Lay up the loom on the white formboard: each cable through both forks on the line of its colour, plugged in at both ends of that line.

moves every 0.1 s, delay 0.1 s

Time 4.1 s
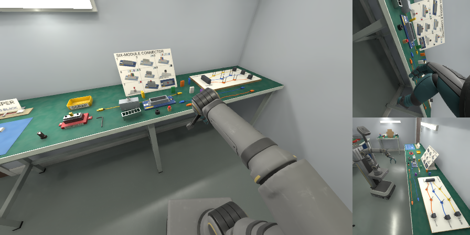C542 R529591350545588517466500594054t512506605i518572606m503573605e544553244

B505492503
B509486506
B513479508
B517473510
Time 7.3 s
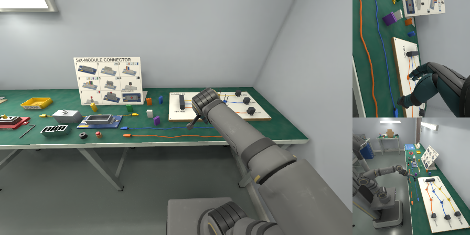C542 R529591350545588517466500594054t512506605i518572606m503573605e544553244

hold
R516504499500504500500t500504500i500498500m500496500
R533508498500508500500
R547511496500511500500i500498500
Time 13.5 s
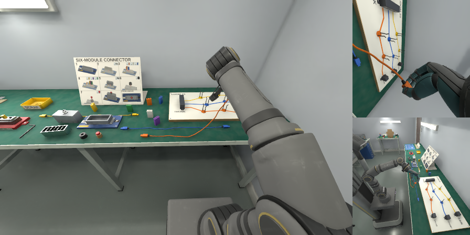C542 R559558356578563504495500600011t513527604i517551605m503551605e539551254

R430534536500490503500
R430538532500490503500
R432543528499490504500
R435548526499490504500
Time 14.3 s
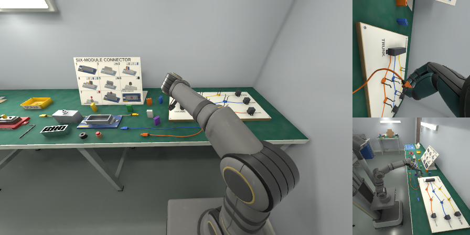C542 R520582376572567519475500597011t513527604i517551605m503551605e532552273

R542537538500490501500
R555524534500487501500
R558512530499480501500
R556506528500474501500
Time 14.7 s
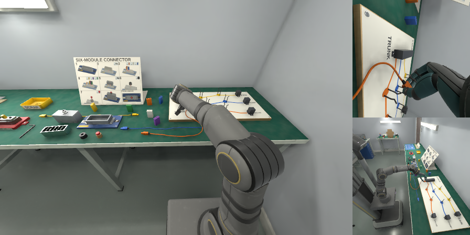C542 R525595386569568524467500594011t513528604i517551605m503551605e533553278

R554502528500471501500
R553499527502472500500
R554496522503484500500
R554496514503498499500
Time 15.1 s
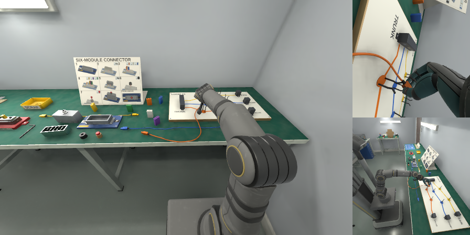C542 R541598395560570539444502583011t513528604i517551605m503551605e538553279

R550498505502512499500
R545500498500522500500
R541500494500528500500
R541499493500531500500
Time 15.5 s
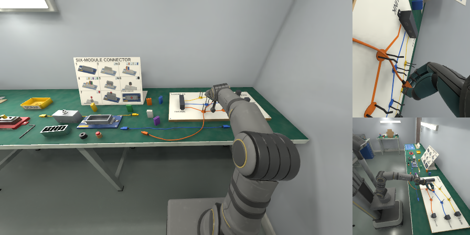C542 R558597399561568541444500583011t513528604i517551605m503551605e541554282

R545498495501530499500
R550498497501527499500
R554499500500520501500
R554500500500514504500
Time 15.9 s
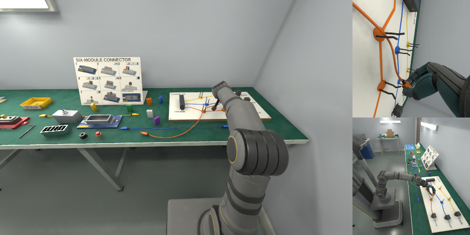C542 R571597396570568521471500596011t513528604i517551605m503551605e539555285

R551501495499511511500
R546503487498512517500
R541504480497513523500
R535504477497514525500
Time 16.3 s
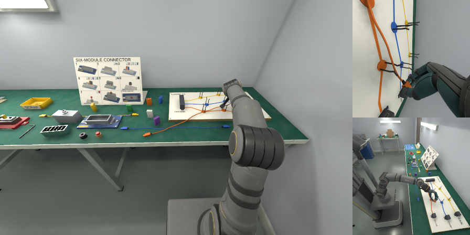C542 R585598395568572511484499599011t513528604i517551605m503551605e543557288

R524503482498510520500
hold
hold
R502500499500501502500
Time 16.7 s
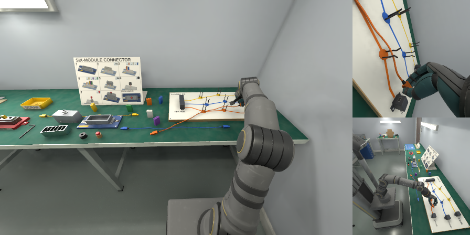C542 R594599389551586502497500600011t513528604i517551605m503551605e547558288

hold
R501500500
Rt501518493m501492496
hold
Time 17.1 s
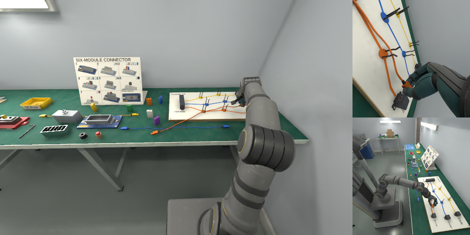C542 R595600388548588501499500600011t513528604i517551605m503551605e548558288

R501500499
hold
hold
hold
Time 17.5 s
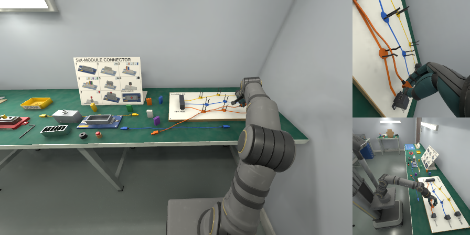C542 R595600388548588501499500600011t513527604i517551605m504551605e548558288

hold
R504508499502496504500
R508516499504491509500
R511523499506488513500
R513525499507487514500
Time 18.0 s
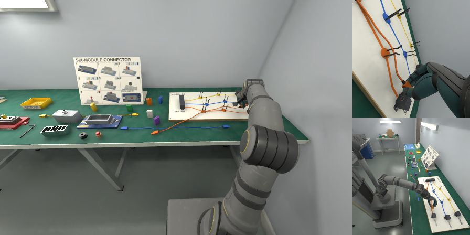C542 R596602388544590505494498600011t513527604i517551605m504551605e549558288

R514521500505490512500
R514516500501494509500
R514510501498498505500
R512506501496500502500
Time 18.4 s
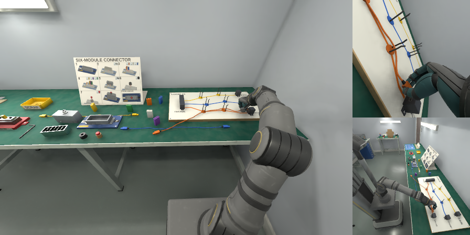C542 R599608388533594513485492599011t513527604i517551605m504551605e555559287

R509503501495501501500
R507502500495501500500
R505502499495501500500
R505502498495501500500
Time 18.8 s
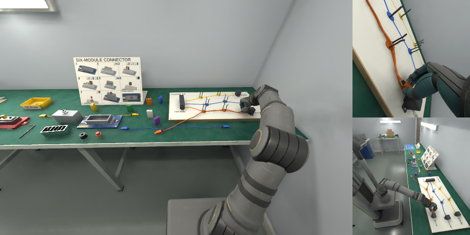C542 R602610388531595508485496599011t513527604i517551605m504550605e557561290

R506502497496502503500
R507501497498502507500
R508499498503502511500
R508496499507501513500
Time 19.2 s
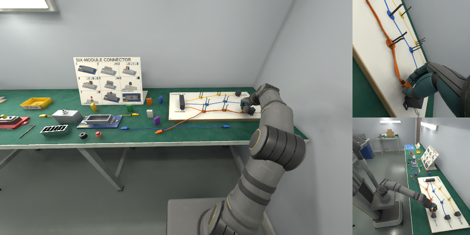C542 R603610387529596504487500599011t513528604i517551605m504551605e558562291

R508496500502500511500
R508496502494499508500
R508497503486499504500
R507499502483499501500
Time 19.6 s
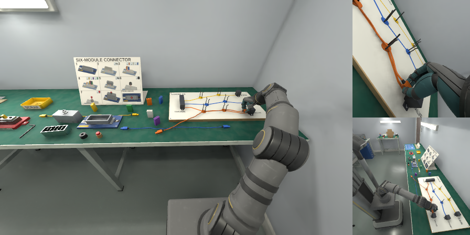C542 R604609388516599505487497599011t514528604i518551605m504551605e562564292

R506500500491500500500
R506500498501501500500
R506500497506501500500
hold
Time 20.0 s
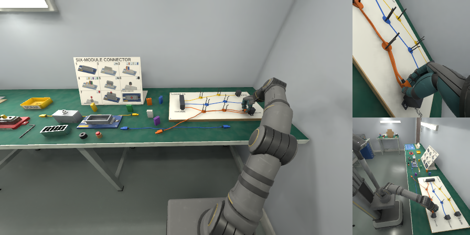C542 R604609388515599497486505599010t515528604i518551605m504550605e564569298

hold
hold
hold
hold
R504500499t498513496i500490497m500495498
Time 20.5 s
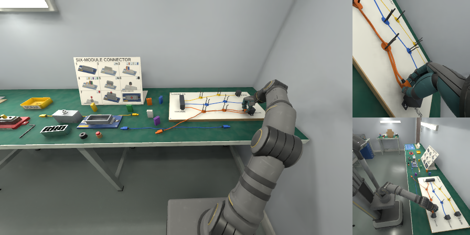C542 R604609388515599500486502599010t515528604i518551605m504550605e564567295

R503500500t499505499i500497499m500498499
R502500500t500499500i500501500m500501500
R500500500500501500500t500499500i499501500m500501500
R497500500500508500500t499498500i499501500m500502500
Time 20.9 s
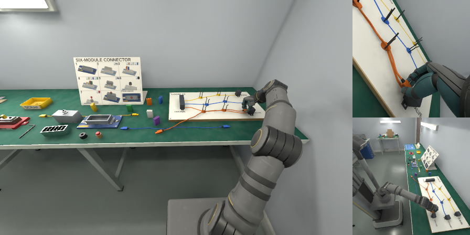C542 R604609388515599500486502599013t516526604i518553605m504552605e564567295

R493500501501516500500t499498500i500502500m500502500
R491499501501522500500t500496500i500504500m500504500
R490499501501525500500t500497500
R490499501501527500500t499497500
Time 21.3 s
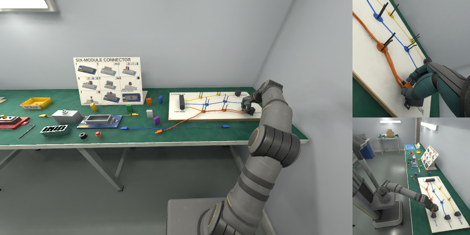C542 R602609388515599499501501600020t515523604i518556605m504555605e560565295

R490499501501526499500t498498500m499502500
R493499501501520499500
R496499500
hold
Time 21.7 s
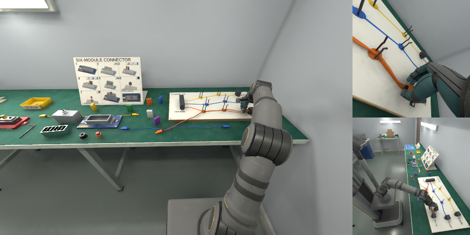C542 R600609388515599496524500597023t514521604i518557605m504557605e554563294

R499500500
hold
hold
R501500500t499503500i500497500m500498500
R501501500t499505500i500494500m500495500
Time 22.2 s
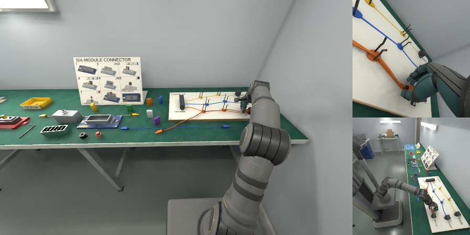C542 R599609388515599496528500596024t513521604i518557605m503558605e553562294

R502501500t500505500
R502502500t500505500i500494500m500495500
R503501500t500504500i500494500m500501500
R503501500t500504500i500494500
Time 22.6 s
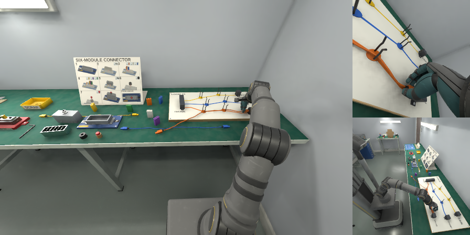C542 R600609388515599496528500596014t513526605i518551606m503554605e553562294

R504501500t499500500i500494500
R505501501t500501500m500499500
R507500501t501511496i499493496m500495498
R509500500t502521491i499487493m500492497
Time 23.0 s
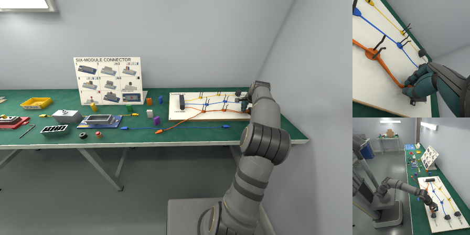C542 R600610388515599496528500596011t513527605i518546606m503555605e554563295

R512500499t502528487i498483490m500490496
R514499498i498484492
R515499496
R516500495i497486493
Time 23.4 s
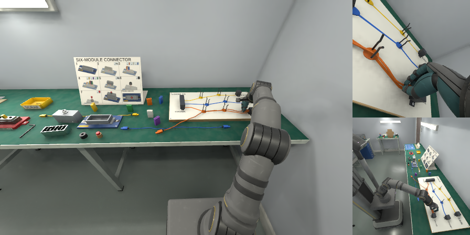C542 R602610389514599496527500596005t516530604i519543604m503552605e555563295

R517500496
R518500497
R516500500
R516501501
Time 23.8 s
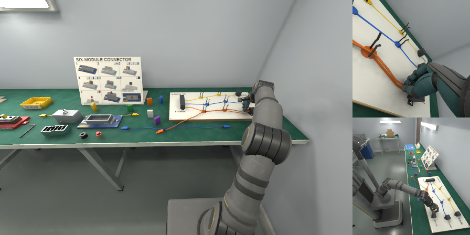C542 R603609389514599496527500596005t517531604i519543604m503553605e556564295

R516501501
Rt499522491i497489495m501493498
Rt498517494i497492497m500495499
Rt498513496i498495498m500497499
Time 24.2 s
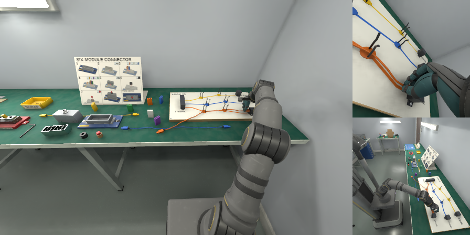C542 R604609389513599496527501596005t516529604i519542604m503551605e557565297

Rt499509498i500498500m500499500
hold
R516502498
R511502498t497504499i500506501m500504500
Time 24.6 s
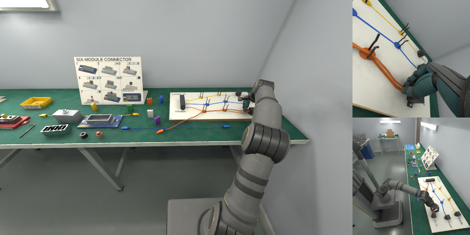C542 R604609390513599496527501596006t516527605i518540604m504551605e557565297

R506501499t497492500i500519502m500512500
R501501500t497483499i500525501m500518500
R495496500500501499500t497482499i500528501
R490477500500498502500i500529500
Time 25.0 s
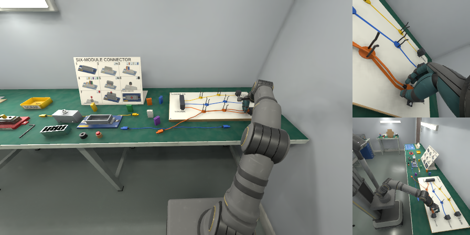C542 R604609389514599496528500596031t514517605i519555605m504565605e556564296

R478455498500495506500t499495500i499510500
R467446491502491513500i499501500
R453450486503488520500
R437465480505485527500
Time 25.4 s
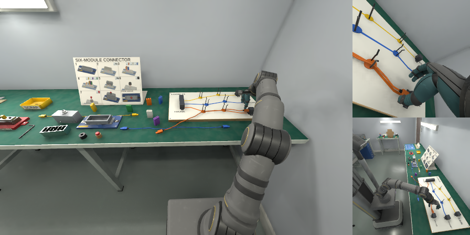C542 R597598388507600497523501597049t513509605i518571605m504569605e555564295

R425480477506484532500
R418491475507484535500
R414498474507484535500
R414500474506484535500
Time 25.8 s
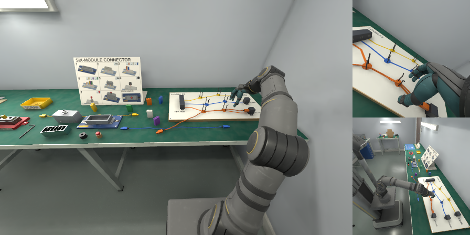C542 R574591382477597502507500600048t512509605i518570605m504569605e553558287

R413502475506484533500
R414503475505484530500
R414504476504485526500
R414504476503485521500
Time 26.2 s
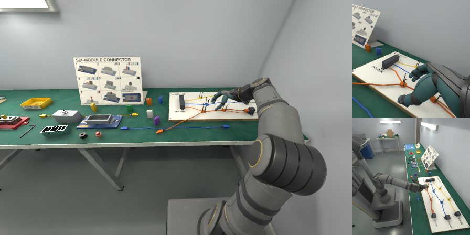C542 R547591375447585502492493599048t512509605i518570605m504569605e548554277

R414505476501486515500
R415505477500486505500
R415507477498487497500
R417509478498487489500
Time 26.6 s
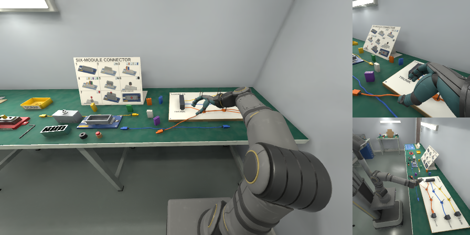C542 R521592368436576495479489597048t512509605i518570605m504569605e542552271

R419513478497487485500
R424519480497488484500
R432524482498489484500
R451520487499492489500
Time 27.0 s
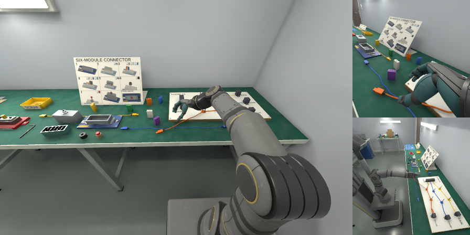C542 R498597362448584484465496594048t512509605i518570605m504569605e537551268

hold
R488505497500498497500
hold
hold
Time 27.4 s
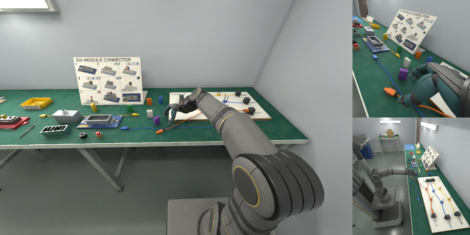C542 R488601359456588481460500592048t512509605i518570605m504569605e536551269

hold
R494509498502499495500t500503500i500497501m500497500
R488519494505499490500t500505500i500495501m500495500
R482526492507499486500i500495500m500495500
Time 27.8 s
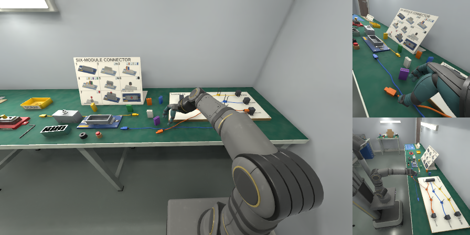C542 R488602359457588481460500592047t513509605i518569605m504569605e536551269

R481528491508499485500t500504500i500495500m500495500
R482526492508499485500t500504500i500494500m500495500
R484524492507498485500t500504500i500495500m500495500
R487522493507499486500t500505500i500494500m500495500
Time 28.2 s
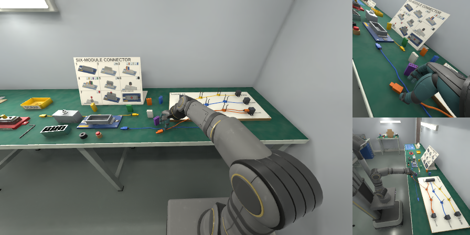C542 R483610357471595487459500591036t513514605i518563606m504562605e535551267

R489518494506499488500t500505500i500494500m500495500
R492514497505499491500t500505500i500494500m500495500
R495510498503499494500t500505500i500494500m500495500
Rt500505500i500494500m500495500
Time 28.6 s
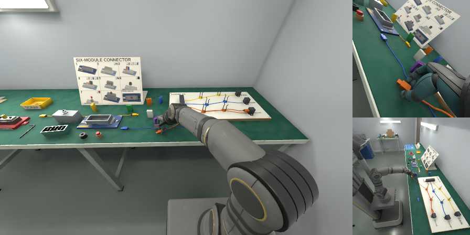C542 R480616355484598493457499591023t513520605i518555606m504556605e534551267

Rt500505500i500494500m500495500
R500503499500500499500t500506500i500493500m500495500
Rt500502499i500497499m500498499
Rt501511497i499491497m500495498
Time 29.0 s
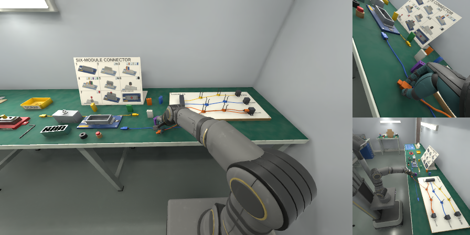C542 R479617355487599495457499590014t513524605i518549607m504553606e534551267

Rt502519494i499486495m500492497
Rt502524492i499484494m500490497
Ri499484493
Rt503522492
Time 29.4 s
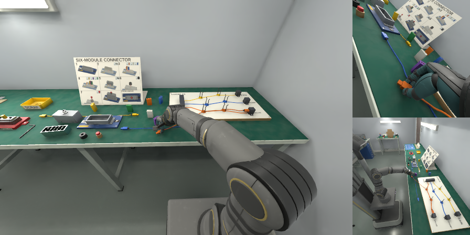C542 R479617355487599495457498590011t512526605i519548606m503551605e534551267

hold
R502500500499501501500
R506490504499508506500
R511479508500517511500
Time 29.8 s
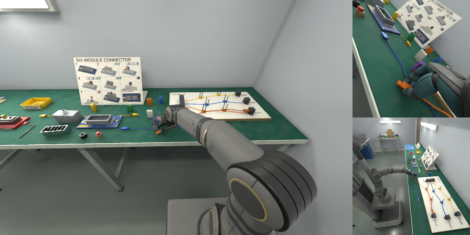C542 R479617355487599495457498590011t511526605i521547606m503551605e534551267

R517469514501524515500
R520465517502528518500e492500477
R524469520502529519500
R527475523502529519500
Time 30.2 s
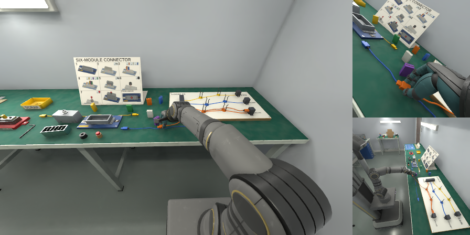C542 R483609359472596501480493598010t510526605i521547605m503551606e533551263

R530482527502529519500t504520493i496488495m501493497
R532487530502529519500t504517494i496490496
R534491532503529519500t505517495
R535493532503529518500
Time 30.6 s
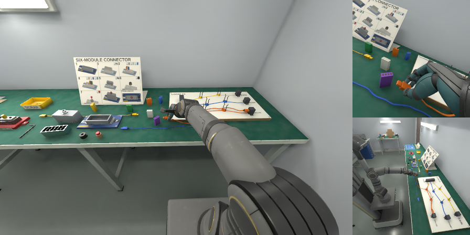C542 R490603366457590512507490599011t510526605i520547606m503551606e531551260

R537494534502529518500m500493497
R538494536502528518500
R540495539501524517500
R542496541501518514500t503519494i498488496
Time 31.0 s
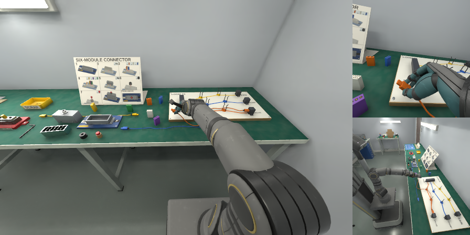C542 R500601376448580528538492592011t511525605i519547606m503550606e532551262

R542499541499508509500
R542501541498499503500i498487495
R540504540496488498500t503519493
R539506539495480493500t503520493e555521550
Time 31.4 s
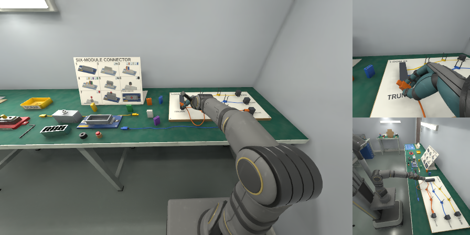C542 R513600389443574534549498587011t511525605i519548606m503550606e539552272

R538507538495474491500i498487494
R537507536496472490500i498486494
R529505527497479493500t503521493
R518504516498487495500m501493497
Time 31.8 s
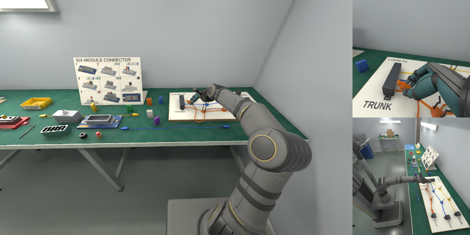C542 R524602400443581516526500597011t510526605i518547606m503550606e555559287

hold
R503501502500498499500t504522492
Ri498485494
Rm500492497
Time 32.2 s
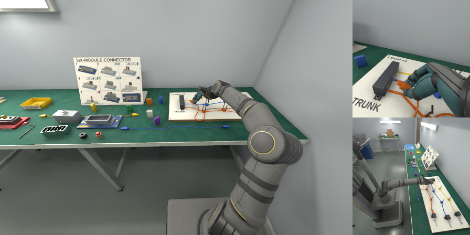C542 R527603402445583510519500598011t510526605i518547606m503551606e560564293

Rt504523492
Ri500484493
hold
R498501501499500497500
